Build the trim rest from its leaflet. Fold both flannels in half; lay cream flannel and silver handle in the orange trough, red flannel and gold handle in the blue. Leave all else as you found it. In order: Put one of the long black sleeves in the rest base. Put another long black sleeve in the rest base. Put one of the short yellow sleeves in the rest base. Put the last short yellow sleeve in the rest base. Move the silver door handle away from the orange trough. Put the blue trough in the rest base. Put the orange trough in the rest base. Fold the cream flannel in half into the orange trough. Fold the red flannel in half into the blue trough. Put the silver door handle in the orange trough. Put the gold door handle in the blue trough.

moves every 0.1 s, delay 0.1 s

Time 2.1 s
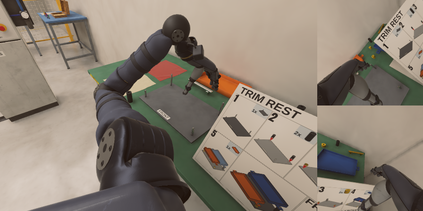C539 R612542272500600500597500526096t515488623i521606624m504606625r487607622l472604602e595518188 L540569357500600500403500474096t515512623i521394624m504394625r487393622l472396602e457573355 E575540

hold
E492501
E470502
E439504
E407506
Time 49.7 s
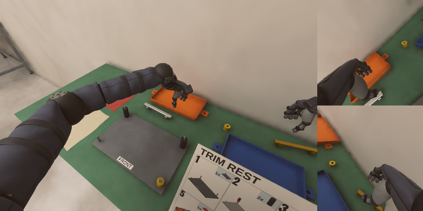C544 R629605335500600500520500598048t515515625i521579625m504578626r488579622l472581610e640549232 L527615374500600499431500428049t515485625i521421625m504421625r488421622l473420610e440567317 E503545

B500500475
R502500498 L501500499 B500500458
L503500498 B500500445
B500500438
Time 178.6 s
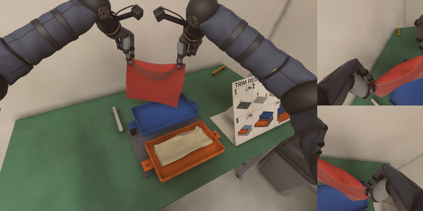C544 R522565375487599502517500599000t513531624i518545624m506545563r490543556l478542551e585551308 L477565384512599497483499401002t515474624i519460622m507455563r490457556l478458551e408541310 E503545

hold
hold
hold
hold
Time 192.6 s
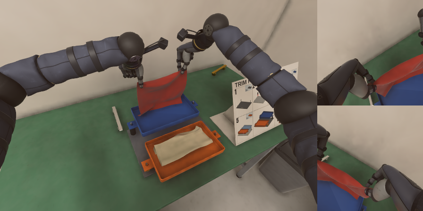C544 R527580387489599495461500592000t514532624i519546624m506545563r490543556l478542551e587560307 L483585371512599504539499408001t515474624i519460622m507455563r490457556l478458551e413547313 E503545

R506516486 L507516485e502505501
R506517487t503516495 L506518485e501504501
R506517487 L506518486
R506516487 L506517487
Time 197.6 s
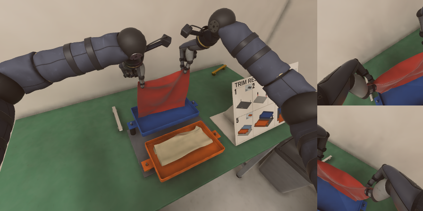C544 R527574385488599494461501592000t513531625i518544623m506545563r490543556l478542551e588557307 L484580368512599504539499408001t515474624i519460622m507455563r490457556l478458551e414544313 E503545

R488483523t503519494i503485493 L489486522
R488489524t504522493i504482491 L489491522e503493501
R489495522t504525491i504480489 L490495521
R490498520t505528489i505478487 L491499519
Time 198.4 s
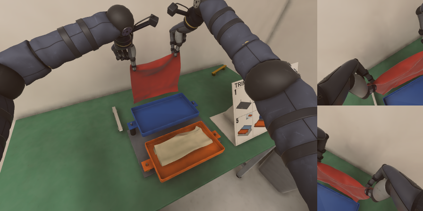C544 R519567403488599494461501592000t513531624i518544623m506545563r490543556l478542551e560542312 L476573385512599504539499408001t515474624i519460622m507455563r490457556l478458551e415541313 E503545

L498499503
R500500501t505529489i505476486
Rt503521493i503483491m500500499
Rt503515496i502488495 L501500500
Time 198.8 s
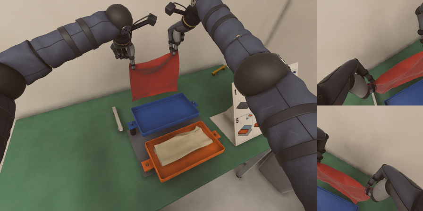C544 R518567405488599494461501592000t513532624i518545623m506545563r490543556l478542551e554538312 L475573387512599504539499408001t515474624i519460622m507455563r490457556l478458551e416541313 E503545

Rt503516495
hold
Rm500500501
hold
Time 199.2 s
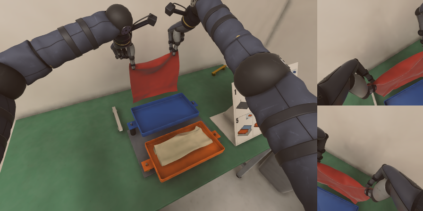C544 R518567405488599495461500592000t514531625i518544623m506545562r490543556l478542551e554538312 L475573387512599504539499408001t515474624i519460622m507455563r490457556l478458551e416541313 E503545

hold
hold
L500500499
hold
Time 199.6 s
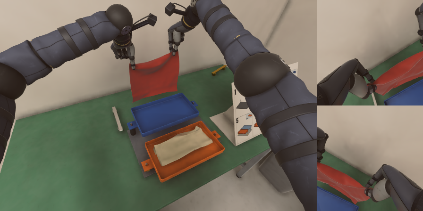C544 R518567405488599495461500592000t514531625i518545623m506545563r490543556l478542551e554538312 L475573387512599504539499408001t515474624i519460622m507455563r490457556l478458551e416541313 E503545

L500500500
hold
hold
hold
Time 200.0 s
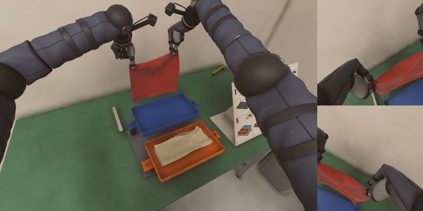C544 R518567405488599495461500592000t514531625i518545623m506545563r490543556l478542551e554538312 L475573387512599504539499408001t515474624i519460622m507455563r490457556l478458551e416542313 E503545

hold
hold
hold
hold
R499503503 L499504502
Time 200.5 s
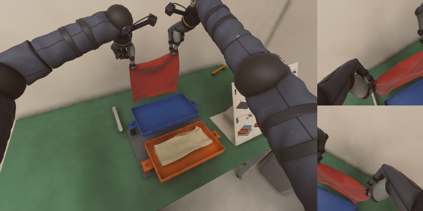C544 R518567405488599495461500592000t514531625i518545623m506545563r490543556l478542551e554538312 L475573387512599504539499408001t515474624i519460622m507455563r490457556l478458551e416542313 E503545

R498508505e473487495 L498508504
R497513503t503518495i502487494e485497498 L498512504
R499516502t503521493i502484492e503509503 L498515503
R502519502t503516495i502488494e516519504 L501518501
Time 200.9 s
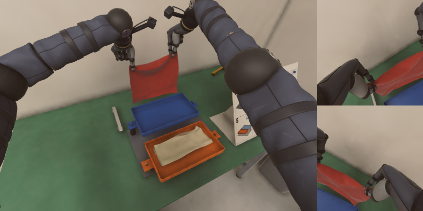C544 R517570406488599495461500592000t514531625i518545623m506545563r490543556l478542551e548536311 L474576389512599504539499408001t515474624i519460622m507455563r490457556l478458551e416543314 E503545

R504519499 L504519498
R507513492 L506514491
R509508483t503516495 L507509484
R510505477t503518495i502486494 L509505479e497499499
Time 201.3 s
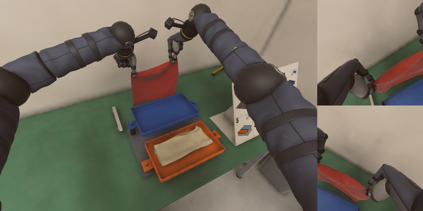C544 R518578405489599495461501592000t513531624i518545624m506545563r490543556l478542551e559546312 L475584387512599504539499408001t515474624i519460622m507455563r490457556l478458551e415547313 E503545

R511505474t503521493i503483492 L511504476
R511507474t504524492i504480490 L512506476
R511511476t504527490i504479488 L511510477
R510513477t505530488i505477486 L510512478
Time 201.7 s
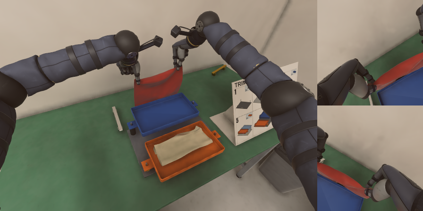C544 R523580395489599495461500592000t513531625i518544623m506545563r490543556l478542551e578555310 L480586378512599505539500408001t515474624i519460622m507455563r490457556l478458551e413547313 E503545

R510514478t505533486i505474484 L510514478
R510515478e526511488 L510515478
R511515478i506474483 L510515478
R511515478t504524491i503481489 L510515479
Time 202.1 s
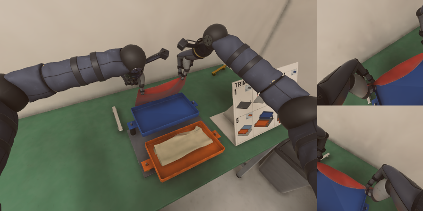C544 R527587385489599495461500592000t513531625i518544623m506545563r490543556l478542551e591562305 L484592368512599505539500408001t515474624i519460622m507455563r490457556l478458551e413551313 E503545

R510515478t504521493i503484492m500500499 L510514479e503504501
R510515478t504516496i502489495 L510514479
R510514477t504516495 L510515478
R511514478 L510515478
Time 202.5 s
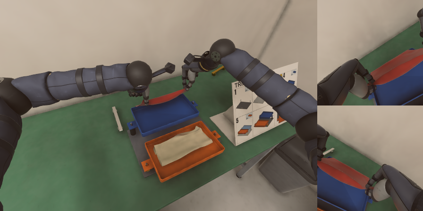C544 R532594375488599495461500592000t512531625i518544623m506545562r490543556l478542551e600567298 L489599358512599505539500408001t515474624i519460622m507455563r490457556l478458551e414554313 E503545

R511514479m500500501 L510513480
R509513479 L510513481
R508512481 L508512483
R508511484 L507511484
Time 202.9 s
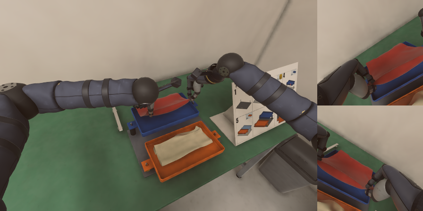C544 R536600365488599495461500592000t512531625i518544623m506545563r490543556l478542551e608572291 L493605349512599504539499408001t515474624i519460622m507455563r490457556l478458551e417558314 E503545

R507510486 L506510486
R506508488 L506508489e506501502
R505506489 L505506490e507500502
R503504493 L503504493
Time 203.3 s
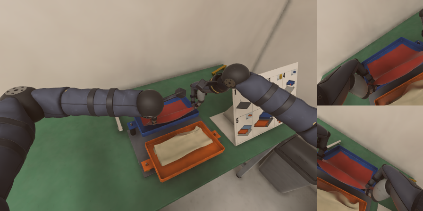C544 R540604359488599495461500592000t512531625i518544623m506545563r490543556l478542551e613574286 L496610343512599504539499408001t515474624i519460622m507455563r490457556l478458551e419560314 E503545

R501502497
hold
hold
hold
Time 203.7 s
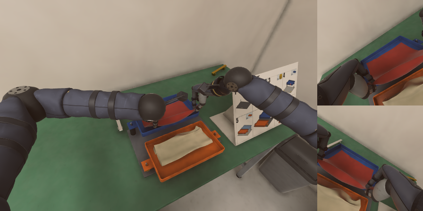C544 R540605357488599495461500592000t512531625i518544623m506545563r490543556l478542551e615574285 L497611341512599504539499408001t515474624i519460622m507455563r490457556l478458551e420561315 E503545

hold
R499500501 L499500501
R496500509 L496500508
R492500517 L493500515
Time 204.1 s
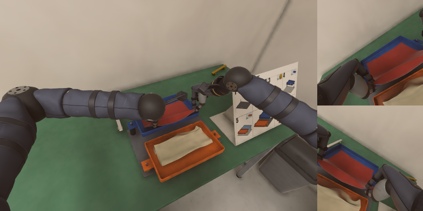C544 R540606358488599495461500592000t512531625i518544623m506545563r490543556l478542551e614574285 L496611342512599504539499408001t515474624i519460622m507455563r490457556l478458551e420561315 E503545

R489501523 L491500521
R488502526 L489501523
R488503526 L489502524
R489504524t504520494i503486493 L489503523
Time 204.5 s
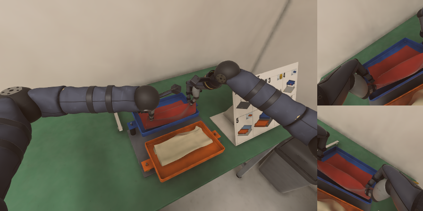C544 R536606368488599494461501592000t512531625i518544623m506545563r490543556l478542551e607574291 L492611351512599504539499408001t515474624i519460622m507455563r490457556l478458551e417560313 E503545

R489507524t504523492i503483491 L489505522
R489510524t505526490i504481489e481498513 L490507522e497499498
R490513522t504523492i503483491 L490510521
R491515521t505525491i504481489 L490511521
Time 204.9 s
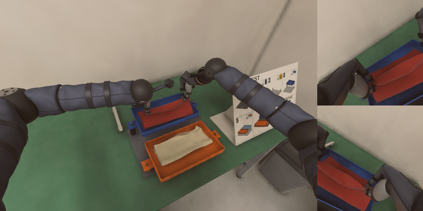C544 R531610379488599494461501592000t512531624i518544623m506545563r490543556l478542551e598574298 L488614361512599504539499408001t515474624i519460622m507455563r490457556l478458551e415560313 E503545

R491519519t505528489i504478487 L491514519
R492521517t506531487i505475484 L492515518
R494522514t506532486i506474483 L493517516
R495523512 L494519513
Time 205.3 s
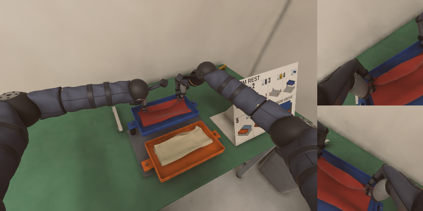C544 R527618387488599494461501592000t512532624i518544623m506545563r490543556l478542551e589576302 L484620370512599504539499408001t515474624i519460622m507455563r490457556l478458551e414563312 E503545

R496521509 L496517509
R497515505 L498513506e502503500
R499508502t506529488i505477486 L499508502
Rt504521493i503484492m500500499
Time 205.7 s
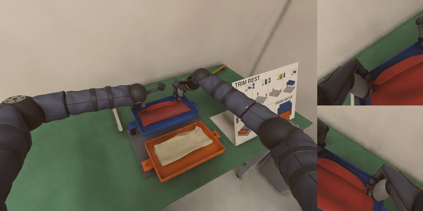C544 R526627390488599494461501592000t512532624i518544623m506545563r490543556l478542551e583579303 L482627374512599504539499408001t515474624i519460622m507455563r490457556l478458551e415566312 E503545

Rt504516496i502489495
hold
Rt504516495
Rm500500501
Rt503511496i500497498m500499503r500499502l501500501 Lt501487497i500502498m500501502r500501502l500501501
R500500501t503503499i498511502m500498507r500499504l501498505 L500499501t500494499i497486503m500501506r500501503l501502505
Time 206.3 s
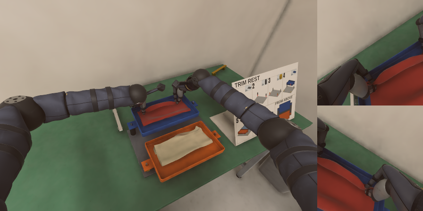C544 R526627391488599495461500592000t512531625i518544623m506545562r490543556l478542551e583579303 L482627374512599504539499408001t515474624i519460622m507455563r490457556l478458551e415566312 E503545

Rt503497500i497521503m500499506r500498508l500499506 Lt500499501i496476504m500503509r500502508l501503506
Rt503497500i497524502m500499508r500499505l501498507 L500500500i496476503m500501508r500501505l501502507
Rt501495500i498519500m500500506 Li498484501m500500503
Ri499508499m500500505r500500502 Li499491500m500500502r500500502l500500502
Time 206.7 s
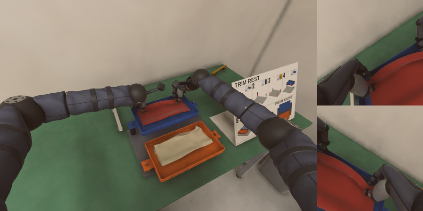C544 R526627391488599495461501592007t515530624i516559626m506543570r490541563l478540557e583579303 L482627374512599504539499408008t515471624i516440625m507458571r490459562l479461557e415566312 E503545

Rt500499500i500501500l500500501 Lm500499502l500500501
Rr500500502l500500501 Li499494501r500500502
Lr500500502
Rr500499501 Li499494501
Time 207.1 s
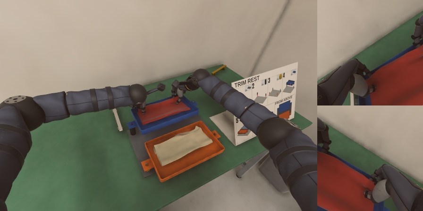C544 R525627391488599495461500592013t515527624i515567625m506543574r490541565l479539559e582579303 L482627374512599504539499408012t515472625i515435625m507457574r490459564l478461559e415566312 E503545

Rr500499501 Lr500501501
R499499501 L499499502
R499498502 L499498503
R499496502 L498496503
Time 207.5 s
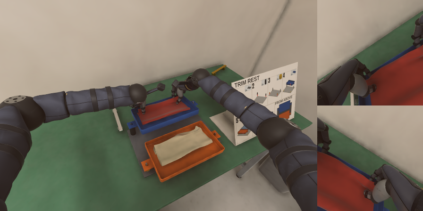C544 R525627391488599495461500592013t515527624i515567625m506543574r490540566l479539560e582579303 L482627374512599504539499408012t515472625i515434625m507456574r490460566l478461559e415566312 E503545

R499493502 L498493503
R498489502 L498489504
R498484502 L498483504
R499479502 L498478504i499491502
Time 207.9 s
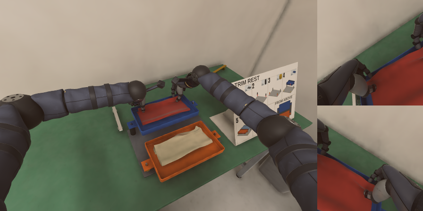C544 R525623392488599495461500592013t515527624i515567625m506543574r490540566l479539560e582578304 L482624374512599504539499408011t515472625i515437624m507456574r490460566l478461559e414565312 E503545

R499475502 L497473505i499491502
R500473501 L500472501i500502500
R500473500 L500472500i500505499e499483502
R500475500 L500476499
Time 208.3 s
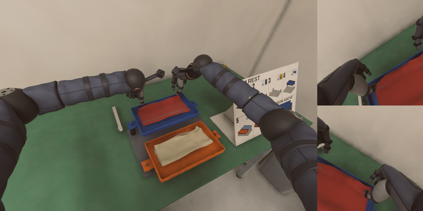C544 R525612392488599495461500592013t515527624i515567625m506543574r490540566l479539560e582573305 L482612376512599504539499408014t515472625i515430626m507456574r490460566l478461559e414560312 E503545

R500485500 L500485500
Li500501500
hold
hold
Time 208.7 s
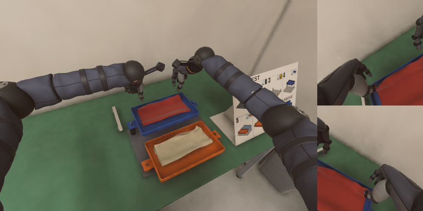C544 R525606393488599495461500592013t515527624i515567625m506543574r490540566l479539560e583570306 L481606376512599504539499408013t515473625i515433625m507456574r490460566l478461559e413556313 E503545

hold
Lt500504500i500495501m499500504r500500501
Lt500516502i500484502m499499520r500501514l501502505
Lt500530501i502473501m497478542r499489540l501499526
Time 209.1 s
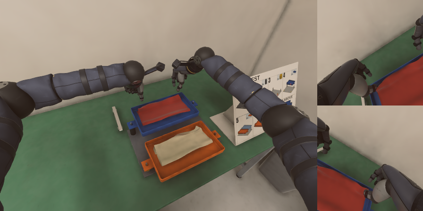C544 R525606393488599495461500592013t515527624i515567625m506543574r490540566l479539560e582570306 L481607376512599504539499408016t515474625i515431626m506457576r490460566l478461559e413556313 E503545

Lt500534498i503469498m497445545r496454554l497476546
Lt500525496i506476496m498446530r498436541l492441540
Li505487497m500462509r499445516l492437518
Lm501482500r501476500l497461499
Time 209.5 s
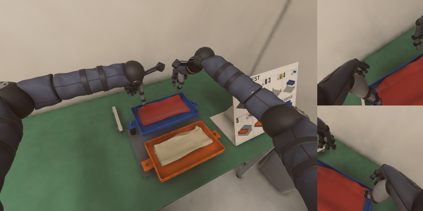C544 R525606393488599495461500592013t515527624i515567625m506543574r490540566l479539560e582570306 L481607376512599504539499408093t515509624i519397625m503406626r487411624l474424611e413556313 E503545

Lm501491500r500490498l500484493
hold
Lm500498500l500495497
hold
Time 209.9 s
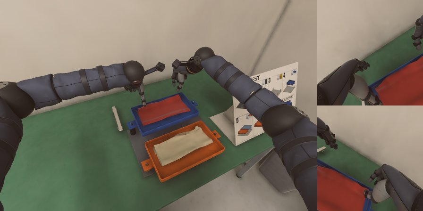C544 R525606393488599495461500592013t515527624i515567625m506543574r490540566l479539560e582570306 L481607376512599504539499408096t515512623i521394624m504394626r487394622l472397603e413556313 E503545

hold
hold
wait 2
L494499504500506501500t500492501i500508501m500504500r500504500l500503502
L487499509500514501500t500484501i500516501m500512500r500512500l500509505
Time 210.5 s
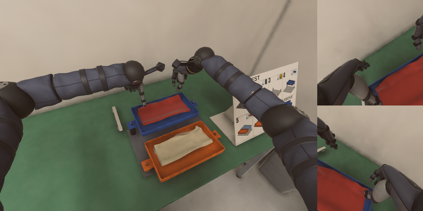C544 R525606393488599495461500592013t515527624i515567625m506543574r490540566l479539560e582570306 L481607376511599504538499407096t515512623i521394624m504394625r487394622l472395602e413556313 E503545

L481500512501519501500t500485501i500515501m500512500r500512500
L478502513501523502500t500488500i500512500m500512500r500512500l500508504
L478503511501525502500t500487500i500513500m500512500r500512500l500510503
L478504510502526502500t500486500i500512500m500512500r500512500l500511502e479499487
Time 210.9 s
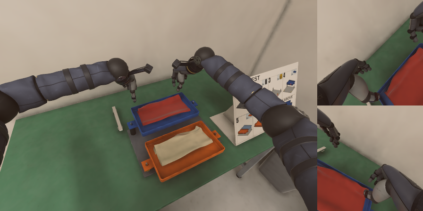C544 R525606393488599495461500592013t515527624i515567625m506543574r490540566l479539560e583570306 L473607381509600501508501400070t515495624i521412625m504408625r487408622l472405607e405556309 E503545

L478506507502527502500t500488500i500511500m500512500r500512500l500510501e480499487
Re502497500 L478508504501527502500t500496500i500505500m500511500r500511500l500511500e483502487
L479511500501527502500t500498500i500503500m500505500r500505500l500506500e486505489
L480512497501528502500t500502500r500504500l500505500
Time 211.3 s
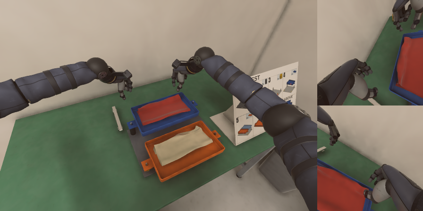C544 R525606393488599495461500592013t515527624i515567625m506543574r490540566l479539560e583570306 L463610384506600500467502406044t515483624i521424625m504423625r487423622l472420609e397556303 E503545

L481515493501528502500t500496500i500503500m500500499
L481517490502527502500t500498500i500501500m500502500
L482519486502527502500t500495500i500503500m500502500
L484520484501527502500t500499500i500499500
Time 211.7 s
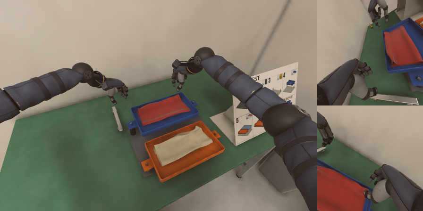C544 R525606393488599495461500592013t515527624i515567625m506543574r490540566l479539560e583569306 L454617380503600500431502427040t515481624i521426625m504424625r487425622l472423609e392560299 E503545

L486519484501524502500t500501500m500501500
L489517484501520501500
L492514487500516501500t500501500
L494511490500512501500
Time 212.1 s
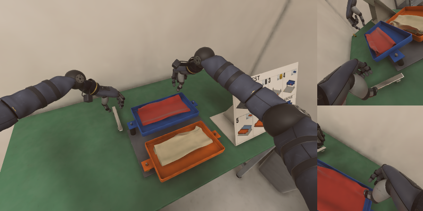C544 R525606393488599495461500592013t515527624i515567625m506543574r490540566l479539560e583569306 L449626373501600500411501454040t515481624i521426625m504425625r487425622l472423609e390566295 E503545

L497506495500506501500
L499502498
hold
hold
L501509501t500496500i500504500m500504500r500505500l500505500
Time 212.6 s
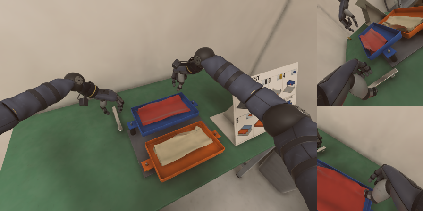C544 R525606393488599495461500592013t515527624i515567625m506543574r490540566l479539560e583569306 L447628372500600500408500462040t515481624i521426625m504425625r487425622l472423609e390568295 E503545

L503518503500499500500t500495500i500505500m500505500l500506500e506503505
L503524502t500495500i500505500m500505500r500505500l500506500e506506504
L501524501500499501500t500495500i500505500m500505500r500505500l501506500e506510502
L500521500t500496500i500505500m500505500r500505500l501506500
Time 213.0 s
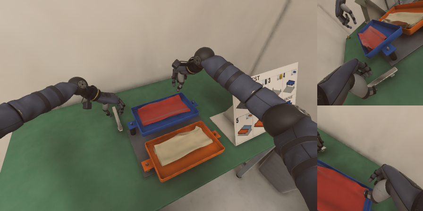C544 R525606393488599495461500592013t515527624i515567625m506543574r490540566l479539560e583569306 L448635372500600500408500461032t515477624i521430625m504430625r487430622l472428609e392569296 E503545

L500514500t500496500i500505500m500505500r500505500
L500508500t500495500i500505500m500505500r500505500l500505500
Lt500495500i500505500m500505500r500505500l500504500
Lt500495500i500505500m500505500r500505500l500504500
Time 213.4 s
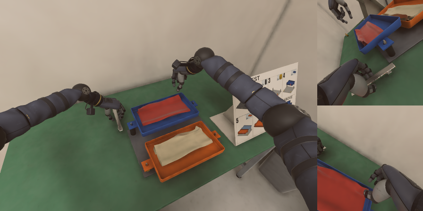C544 R525607393488599495461500592013t515527624i515567625m506543574r490540566l479539560e583569306 L448642372499600500408499460021t515472625i521436625m504436625r487436622l473434609e393573296 E503545

Lt500495500i500506500m500505500r500506500l500504500
Lt500497499i500502499m500501499l500505500
Lt501490497i500504498m500501499r500502499
Lt502483494i499507497m500502498r500503499
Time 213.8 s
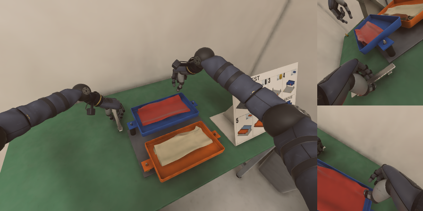C544 R525607393488599495461500592013t515527624i515567625m506543574r490540566l479539560e583569306 L448642372499600500408499460015t515470625i521440626m504440626r487441622l472440609e393573296 E503545

Lt501481494i499508497m500503499
Li499510497m500504498l500501500
hold
Lr501504499
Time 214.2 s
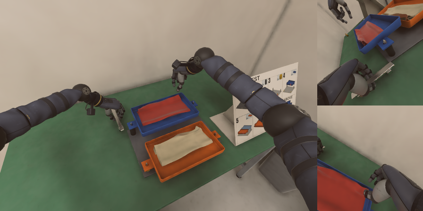C544 R525607393488599495461500592013t515527624i515567625m506543574r490540566l479539560e583569306 L448642372499600500408499460013t516467624i521439625m504439625r487441622l473442609e393573296 E503545

hold
hold
hold
L500499500
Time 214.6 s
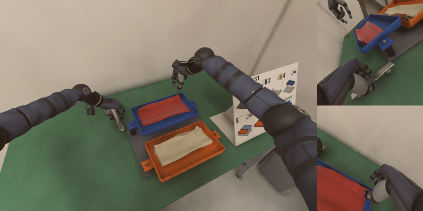C544 R525607393488599495461500592013t515527624i515567625m506543574r490540566l479539560e583569306 L448642372499600500408499460013t516467624i520439626m504440625r487442622l472443609e393573296 E503545

hold
hold
R507499486 L501489500
R514497471 L501477500
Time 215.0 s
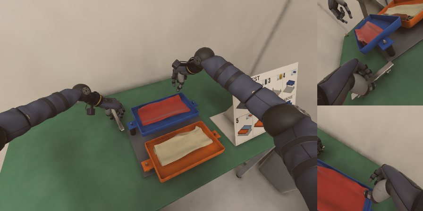C544 R525607393488599495461500592013t515527624i515567625m506543574r490540566l479539560e583569306 L448642372499600500408499460013t516467624i520439626m504440625r487442622l472443609e393573296 E503545

R520496459501499499500 L501467499t499484494m500503499
R522495451 L502460497
R524496447500499499500 L505453496500497500500e490478497
R525496445 L510450495500493499500e490475497
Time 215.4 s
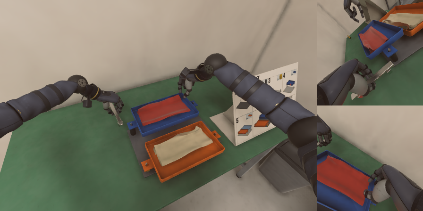C544 R532605376490599496460499592013t515527624i515567625m506543574r490540566l479539560e600573297 L448629372499600500408499460013t516467624i520439626m504440625r487442622l472443609e390568296 E503545

R526495444499499499500 L523457488500487500500
R528495445500499498500 L535468481500481500500
R531496449500499498500 L542483477500477500500
R533496453500498499500e535486457 L544495477499475500500e507499507
